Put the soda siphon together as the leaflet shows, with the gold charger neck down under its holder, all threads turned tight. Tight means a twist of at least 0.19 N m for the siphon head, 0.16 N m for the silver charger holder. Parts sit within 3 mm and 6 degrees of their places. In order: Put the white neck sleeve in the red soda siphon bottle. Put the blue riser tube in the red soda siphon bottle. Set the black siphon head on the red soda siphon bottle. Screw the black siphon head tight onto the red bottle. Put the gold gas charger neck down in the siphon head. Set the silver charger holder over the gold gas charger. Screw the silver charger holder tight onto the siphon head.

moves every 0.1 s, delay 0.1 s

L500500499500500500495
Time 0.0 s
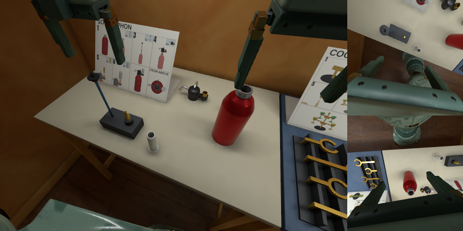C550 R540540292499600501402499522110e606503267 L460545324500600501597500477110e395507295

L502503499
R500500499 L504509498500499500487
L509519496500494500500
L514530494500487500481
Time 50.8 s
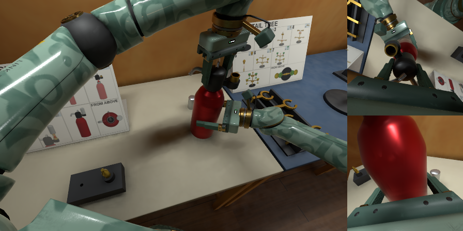C550 R525607340408521533534500594096e612576262 L530569338501600500408501460055e463535318

L499503500499557500500e502504500
L499503501500557500500e500504500
L500503501500557500500e500502500
L500503500500557500500e500502500
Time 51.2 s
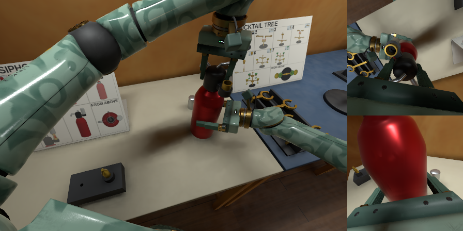C550 R525607340408521533534500594096e612576262 L530569338500600500410500543055e464538318

L500503500500557500500e500503500
L500503500499557500500e500502500
L500503500499557500500e500503500
L500503500499556500500
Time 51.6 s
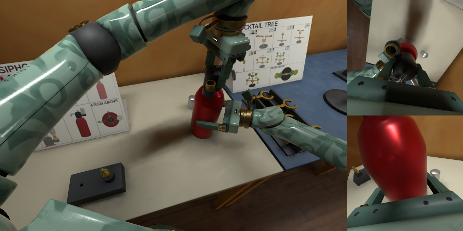C550 R525607340408521533534500594096e613576262 L530569338500600500472500596055e465537318

L500503500499550500500
L500503500499540500500
L500503500499523500500
L500503500499508500500
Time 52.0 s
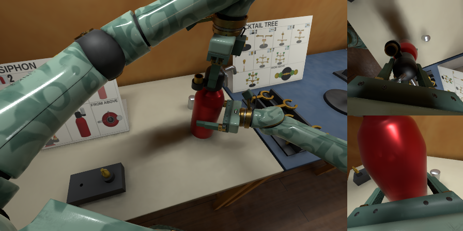C550 R525607340408521533534500594096e613576262 L530569338500600501543500590055e466541318

L500503500499502500500
hold
L500503500499501500529
hold
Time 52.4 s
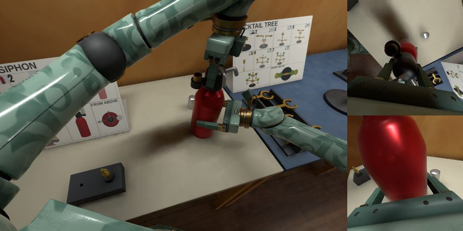C550 R525607340408521533534500594096e613576262 L530569338500600501549500587055e466542318

L500501499499500500500
hold
L499497499
L500491500
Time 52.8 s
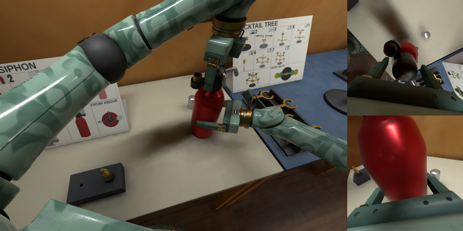C550 R525607340408521533534500594096e613576262 L530570338500600499549501587084e466542318

L500484500
L500476500
L500471500500498500500
L500475499500485500500
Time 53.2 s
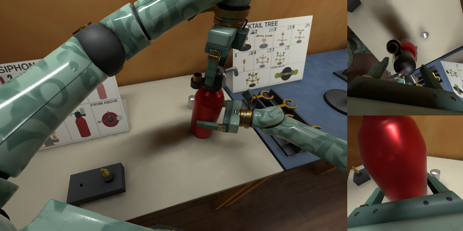C550 R525607340408521533534500594096e613576262 L530564338500600499549501587084e467537317

L500483499500469500500
L499490500501456500500
L499495500501448500500
L499498500500446500500
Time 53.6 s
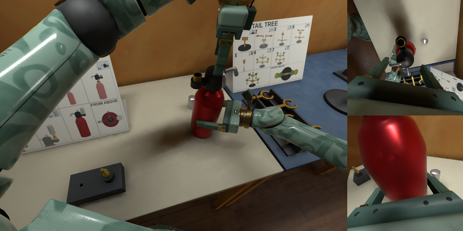C550 R525607340408521533534500594096e612576262 L530556338500600500510500600084e466526316

L500499500500445500500
L500499500500445500500
L500499499500445500500
L499499500501445501500
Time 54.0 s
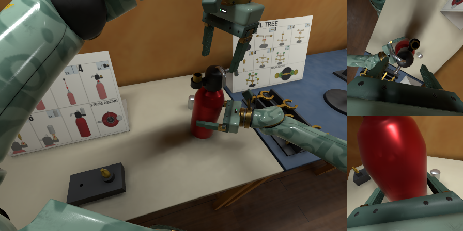C550 R525607340408521533534500594096e613576262 L530556338500600499442500581084e464518315

L499499500501445501500
L500499499500446500500
L500499499500445500500
L500499500500445500500
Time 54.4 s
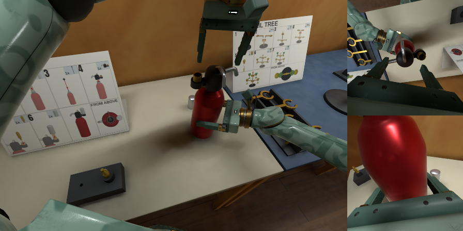C550 R525607340408521533534500594096e612576262 L530556338500600500400500502084e463511313

L500499500500445500500e501491496
L500499499500445501500e501499499
L500500499500445501500e499500499
L500500499501446500500e501500501
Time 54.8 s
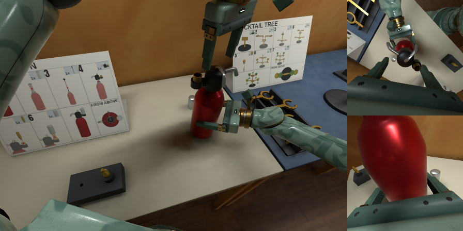C550 R525607340408521533534500594096e612576262 L530556338500600499432499427084e463507311

L500499500501445500500e500501501
L499499500500445500500e500501501
L499500499500445500500e501500501
L500500499500445501500e501498498
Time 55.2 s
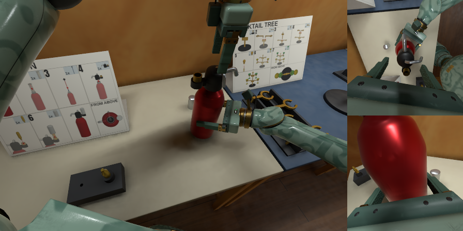C550 R525607340408521533534500594096e612576262 L530555338500600500508500400084e463507311

L500500500500446500500e501498499
L500505500500453500500e499503502
L499512499500462500500e498504503
L499522499500478500500
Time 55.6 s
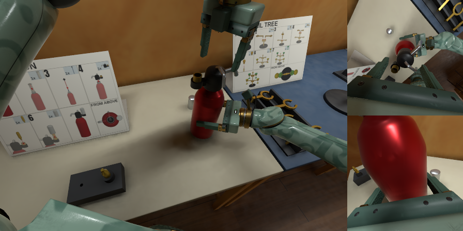C550 R525607340408521533534500594096e612576262 L530557338500600500576500434084e463507311

L499529500500492500500
L500527500
L500520499500501500460
L500510499500501500460
